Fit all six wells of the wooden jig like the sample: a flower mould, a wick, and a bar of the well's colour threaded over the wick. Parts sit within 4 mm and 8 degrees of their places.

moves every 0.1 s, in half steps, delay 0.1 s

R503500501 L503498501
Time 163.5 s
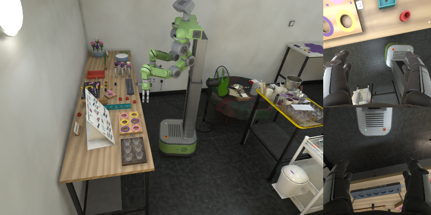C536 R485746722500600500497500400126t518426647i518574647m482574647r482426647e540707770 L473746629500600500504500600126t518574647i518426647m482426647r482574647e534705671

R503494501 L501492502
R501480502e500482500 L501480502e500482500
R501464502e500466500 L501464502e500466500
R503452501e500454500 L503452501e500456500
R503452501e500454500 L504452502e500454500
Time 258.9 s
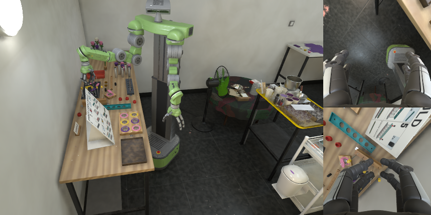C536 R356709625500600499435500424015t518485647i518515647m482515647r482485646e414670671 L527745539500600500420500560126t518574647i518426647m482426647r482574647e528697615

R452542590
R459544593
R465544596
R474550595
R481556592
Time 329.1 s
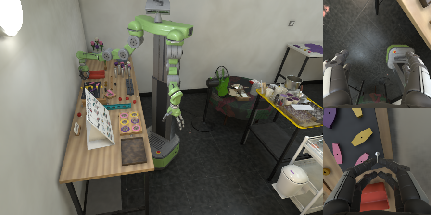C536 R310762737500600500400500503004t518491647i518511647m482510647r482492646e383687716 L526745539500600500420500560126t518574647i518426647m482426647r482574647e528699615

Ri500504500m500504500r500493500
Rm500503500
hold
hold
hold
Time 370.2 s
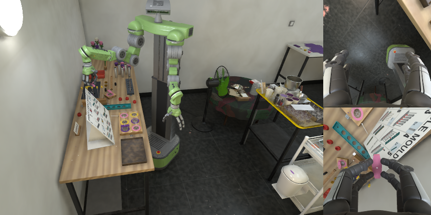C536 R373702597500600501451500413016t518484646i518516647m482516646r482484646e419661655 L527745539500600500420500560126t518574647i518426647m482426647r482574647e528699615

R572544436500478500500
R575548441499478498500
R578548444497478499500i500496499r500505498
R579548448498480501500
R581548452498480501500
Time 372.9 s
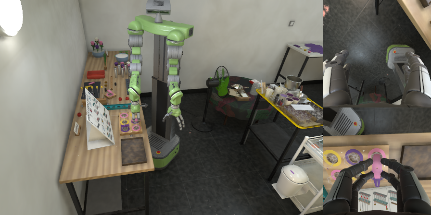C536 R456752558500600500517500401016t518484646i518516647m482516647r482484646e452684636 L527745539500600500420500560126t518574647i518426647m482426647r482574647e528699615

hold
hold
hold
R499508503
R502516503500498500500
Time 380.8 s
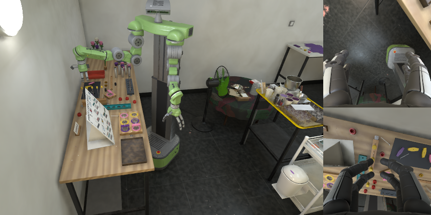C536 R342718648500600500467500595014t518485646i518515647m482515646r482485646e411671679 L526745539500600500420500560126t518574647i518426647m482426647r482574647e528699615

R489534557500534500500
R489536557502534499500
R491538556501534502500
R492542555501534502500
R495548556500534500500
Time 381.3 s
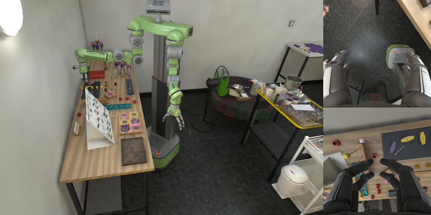C536 R338729663500600500499500600014t518485646i518515647m482515646r482485646e411676685 L526745539500600500420500560126t518574647i518426647m482426647r482574647e528699615

R496552558500534500500
R496552558501534502500
R498554557501534502500
R499554556500534500500
R501554555500534500500
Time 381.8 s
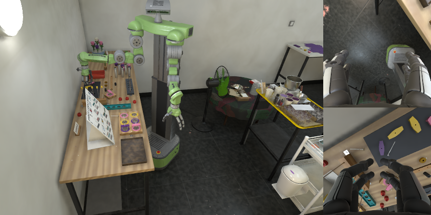C536 R337744678501600500531500595014t518485646i518515647m482515646r482485646e413682691 L526745539500600500420500560126t518574647i518426647m482426647r482574647e528699615

R503552554501532502500
R505550550501530502500
R504550544501526502500
R504552535500522500500
R503550521500514500500
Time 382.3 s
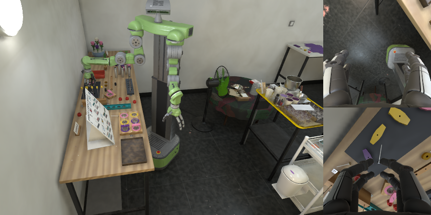C536 R337758690501600499555500584014t518485646i518515647m482515646r482485646e414688695 L526745539500600500420500560126t518574647i518426647m482426647r482574647e528699615

R502544512501508502500
R503534505
R502524503
hold
R503502501
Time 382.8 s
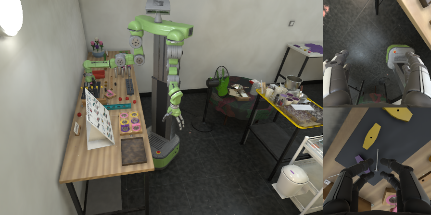C536 R337767692500600500558500582014t518485646i518515647m482515646r482485646e413691695 L526745539500600500420500560126t518574647i518426647m482426647r482574647e528699615

Re504554500
Re503554498
R500498500
hold
R501502502500504500500
R503508501500510500500
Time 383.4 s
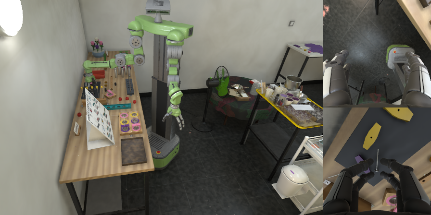C536 R337767691500600500558500581014t518485646i518515647m482515646r482485646e413691695 L526745539500600500420500560126t518574647i518426647m482426647r482574647e528699615

R502516499500512500500
R500524500500512500500
R500528500500508500500
R500524500
R503520501
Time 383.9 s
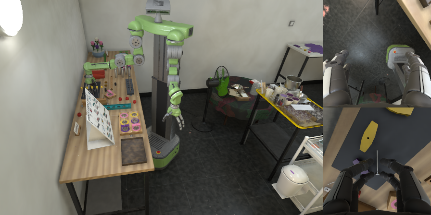C536 R337773691501600500565500576014t518485646i518515647m482515646r482485646e412693695 L526745539500600500420500560126t518574647i518426647m482426647r482574647e528699615

R503514501
R503508501
hold
hold
hold
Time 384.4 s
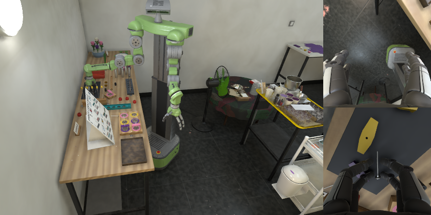C536 R337776691500600500565500576014t518485646i518515646m482515646r482485646e412694695 L526745539500600500420500560126t518574647i518426647m482426647r482574647e528699615

R501500502
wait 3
R503500501501502502500
R504500502502502503500
hold
hold
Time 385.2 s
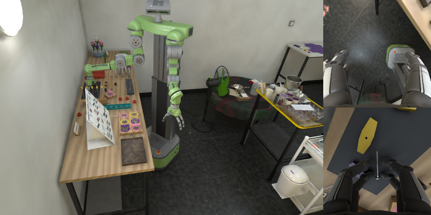C536 R338776691499600501566500575014t518485646i518515647m482515646r482485646e413694695 L526745539500600500420500560126t518574647i518426647m482426647r482574647e528699615

hold
Rt500502500i500497500m500499500r500502500
Rt500505500i500495500m500496500r500504500
hold
Rt500505500i500495500r500504500
Rt500505500i500495500m500496500r500505500
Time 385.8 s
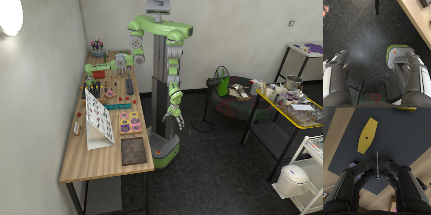C536 R337775691499600501566500575005t518490646i518510647m482511646r482487646e413694695 L526745539500600500420500560126t518574647i518426647m482426647r482574647e528699615

Rt500505500i500495500
Rt500505500i500495500m500496501r500505500
Rt500503500m500496501r500505500
Rm500496500r500505500
R501502502i500498499m500498499r500501499
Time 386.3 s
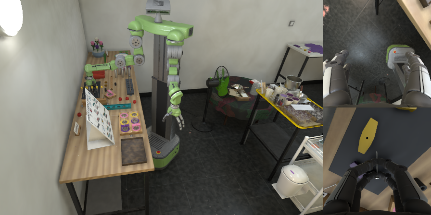C536 R338775691499600501566500575000t518495647i518505647m482507647r482492647e413694695 L527745539500600500420500560126t518574647i518426647m482426647r482574647e528699615

Rt500503499i500495498m500496498r500504498
hold
Ri500496498
hold
hold
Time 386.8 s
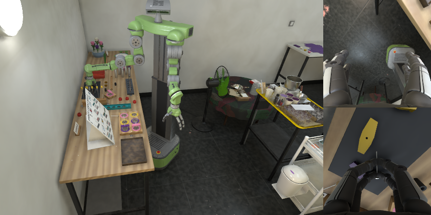C536 R337775692499600501566500575000t518495647i518504647m482507646r482492646e413694695 L526745539500600500420500560126t518574647i518426647m482426647r482574647e528699615

R503498501
R503496501
R500490500t500503498
R500486500
R501486502
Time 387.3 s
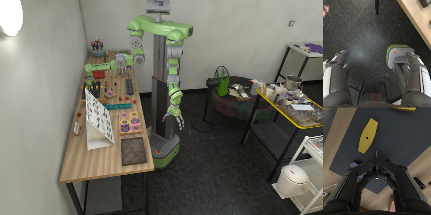C536 R337774691499600501566500575000t518495647i518505647m482507646r482492646e413694695 L526745539500600500420500560126t518574647i518426647m482426647r482574647e528699615

R503486501
R503488501
hold
R501498502
hold
hold
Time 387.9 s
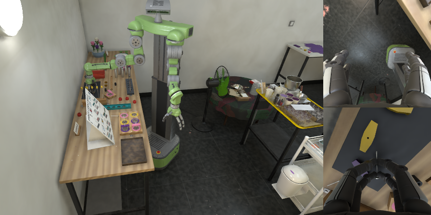C536 R337772691499600501566500575000t518494647i518506647m482507646r482492646e414693695 L526745539500600500420500560126t518574647i518426647m482426647r482574647e528699615

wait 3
R503498498t500504498i500495498
hold
hold
Rt500503498
Ri500496498
R501498502500498500500
R501494502500496500500
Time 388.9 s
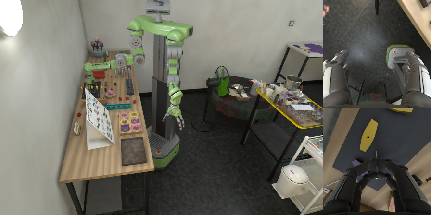C536 R338772691499600501565500576000t518493647i518506647m482506646r482492646e414693695 L526745539500600500420500560126t518574647i518426647m482426647r482574647e528699615

R503488501500492500500
R503480501500486500500
R503474501500480500500
R501472502500476500500
R501474502501472502500
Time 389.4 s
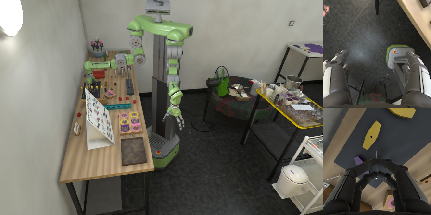C536 R338767691499600501555500583000t518493646i518506646m482506646r482492646e415691695 L526745539500600500420500560126t518574647i518426647m482426647r482574647e528699615

R503484501501470502500
R502490499501468502500
R500496500501466502500i500497498
R500500500501466502500t500503498
R500500500501468502500
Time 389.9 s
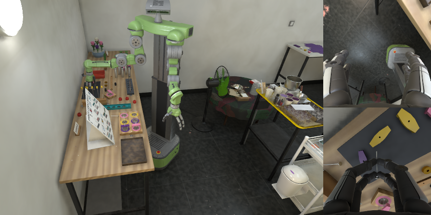C536 R338764691497600501529500596000t518493646i518506646m482506646r482492646e416692695 L526745539500600500420500560126t518574647i518426647m482426647r482574647e528699615

R502498499499466503500t500502499
R503498501499466503500
R501498502499466503500i500497499
R500498500499468503500
R500500500499468503500
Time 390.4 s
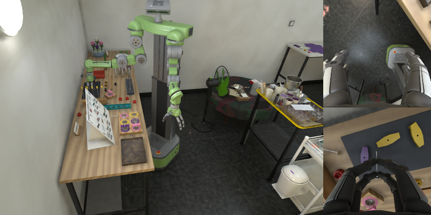C536 R337764691494600500497500600000t518493646i518506646m482506646r482492646e418693695 L526745539500600500420500560126t518574647i518426647m482426647r482574647e528699615

R501500502499466503500
R503500501499466503500
R502498499499466503500
R500498500499466503500
R500498500499468503500
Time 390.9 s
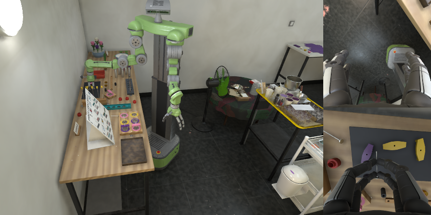C536 R337764690492600497466500594000t518493646i518506646m482506646r482492646e419695696 L526745539500600500420500560126t518574647i518426647m482426647r482574647e528699615

R500498500499468503500
R500498500499466503500t500503499
R500500500498466501500
R500500500498468501500i500496499
R501498502499468503500
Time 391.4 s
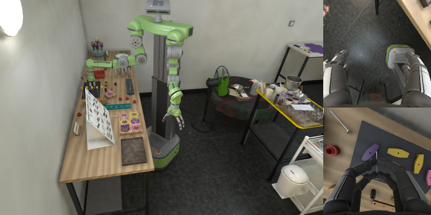C536 R337764690492599494439500579000t518493646i518506646m482506646r482492646e419696696 L526745539500600500420500560126t518574647i518426647m482426647r482574647e528699615

R501498502498466504500
R500498500497466502500
R500498500498466501500
R500500500498466501500
R500500500497468502500
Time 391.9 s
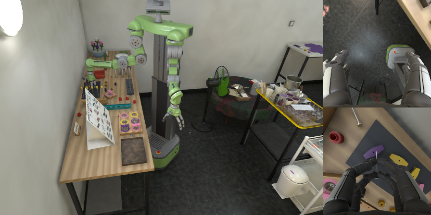C536 R336764690493599489417500556000t518493646i518506646m482506646r482492646e418696697 L526745539500600500420500560126t518574647i518426647m482426647r482574647e528699615

R501498502495470503500
R501498502486474508500
R502500503478482510500i500497499
R503502505472490511500
R505502504469496511500
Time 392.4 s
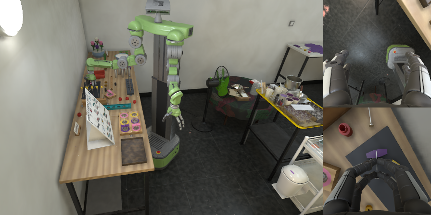C536 R336764689490596475406500535000t518493646i518506646m482506646r482492646e419698700 L526745539500600500420500560126t518574647i518426647m482426647r482574647e528699615

R503502505467500512500
R502502503467500512500t500502499
R502504503468500513500
R504504502468500513500
R502502503467500512500
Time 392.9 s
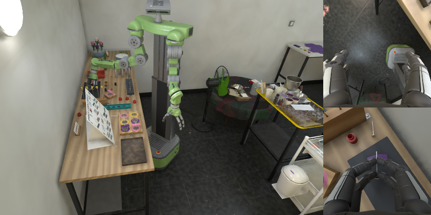C536 R336765689481583448406500535000t518493646i518506646m482506646r482492646e423701704 L526745539500600500420500560126t518574647i518426647m482426647r482574647e528699615

R503502505467500512500
R503502505468500513500
R502504503467500512500
R502502503469500511500
R504504502470500512500t500503499
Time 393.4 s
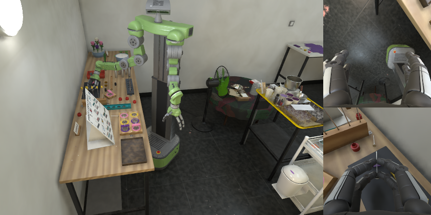C536 R336765689473562426406500534000t518493646i518506646m482506646r482492646e421705708 L526745539500600500420500560126t518574647i518426647m482426647r482574647e528699615

R504506502470500512500
R502506503472500511500
R502508503475502509500
R504512502479502507500
R503514501481500506500
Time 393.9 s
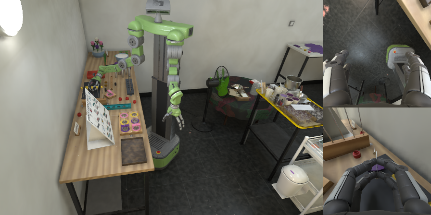C536 R336767689468539414406500535000t518493646i518506647m482506646r482492646e417708713 L526745539500600500420500560126t518574647i518426647m482426647r482574647e528699615

R501512502485500506500
R501510502489500504500
R503506501492500502500
R503502501497500502500
hold
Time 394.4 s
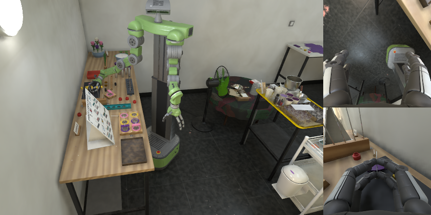C536 R336769690466527410406500535000t518493646i518506647m482506646r482492646e413709716 L526745539500600500420500560126t518574647i518426647m482426647r482574647e528699615

hold
hold
R503500501
R503504501498500501500
R501506502497500502500
R501504502
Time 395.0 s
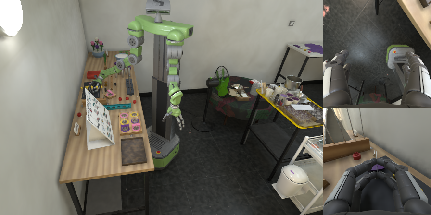C536 R336770689466526410406500535000t518493646i518506647m482506646r482492646e413709717 L526745539500600500420500560126t518574647i518426647m482426647r482574647e528699615

R502502503498500501500
R504502502
R503502501498500501500
hold
hold
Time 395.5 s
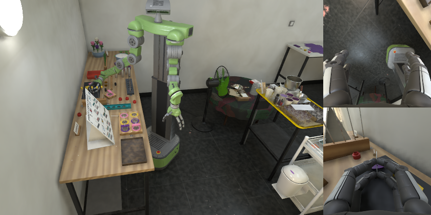C536 R336771690466524409406500535000t518493646i518506647m482506646r482492646e412709717 L526745539500600500420500560126t518574647i518426647m482426647r482574647e528699615

hold
hold
hold
Rt500501499i500498499m500497499r500502499
Rt500497499i500503499m500502499r500499499
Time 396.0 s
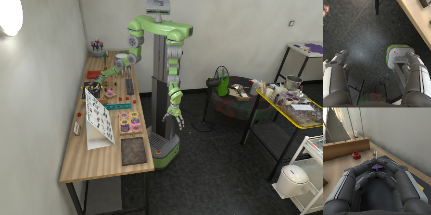C536 R336771690466524409406500535000t518493646i518506647m482506646r482492646e412709717 L526745539500600500420500560126t518574647i518426647m482426647r482574647e528699615

Rt500491500i500509500m500507500r500494500
Rt500490500i500511500m500509500r500493500
Ri500509501r500493501
Rt500497500
Ri500501500r500498500
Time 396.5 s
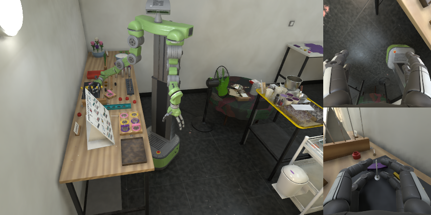C536 R336771690466524409406500535018t518483646i518517647m482515646r482485647e412709717 L526745539500600500420500560126t518574647i518426647m482426647r482574647e528699615

Rt500501500
R503498501
hold
Rt500501500i500499500
Re505514497
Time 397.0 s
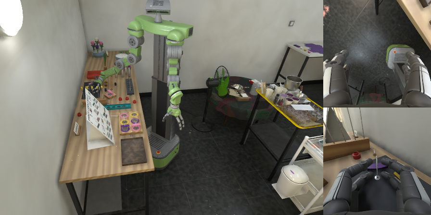C536 R336771690466524409406500535017t518484646i518516646m482516646r482484646e412709717 L526745539500600500420500560126t518574647i518426647m482426647r482574647e528699615

hold
hold
hold
hold
hold
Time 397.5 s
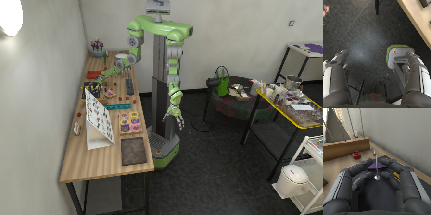C536 R336771690466524409406500535016t518484646i518516646m482516646r482484646e412710717 L526745539500600500420500560126t518574647i518426647m482426647r482574647e528699615

hold
hold
hold
R504492502503500498500e510504494
R503484505507500496500e519502489
